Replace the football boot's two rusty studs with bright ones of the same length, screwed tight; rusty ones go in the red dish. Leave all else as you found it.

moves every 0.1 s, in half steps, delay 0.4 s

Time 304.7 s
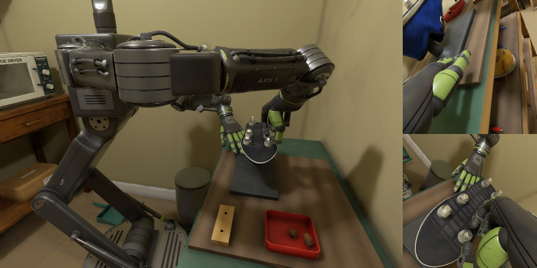C522 R544558386500600500480500598013t517527606i517567608m506543574r490540566l479539559e481507337 L527597454506599485474516595029t556396574i526359601m505347602r482355597l460377585e471568540

R496504499496428500500e523474553
R499500497496460499500
R499500497498484499500
Lm500525521
R500498500
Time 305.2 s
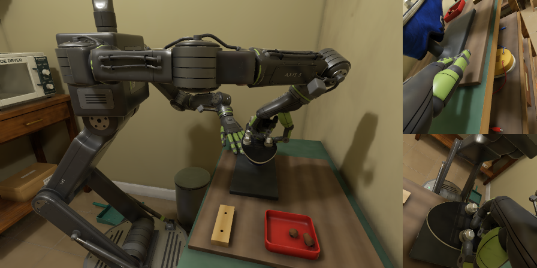C522 R543560387499600501405499531013t517527606i517567608m506543574r490540566l479539559e499506363 L527598454506599485474516595029t556396574i526359601m505346601r482355597l460377585e471567540

Rt500504500i500496499
Rt500505500i501494499
R498500499498502499500i501495500e496492499
R498500499500504500500i500496500 Lm500525520
R498498499500504500500i500498500
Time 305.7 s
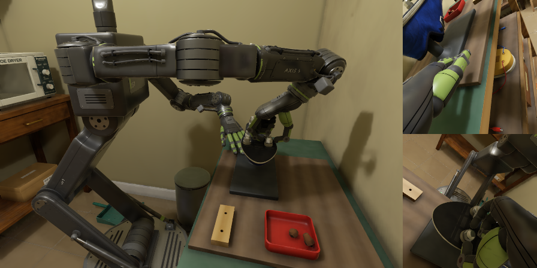C522 R543560387499600500403499524012t518528606i517566608m506543574r490540566l479539559e499505365 L527598454506599485474516595029t556396574i526359601m504346602r482355597l460377585e471567540

R500498500500510500500t500500499i500498499
R500498500500522500500t501504497i501495497m500500497r500500497l500500498 Lm500525520
R501498498500544500500t501507496i502492495l501500497 Li500501500
R501498498501566498500m500500497r500500497 Li500497496
R501498496501588498500t501508497i502490495m500500497r500500497l501501497e462500429
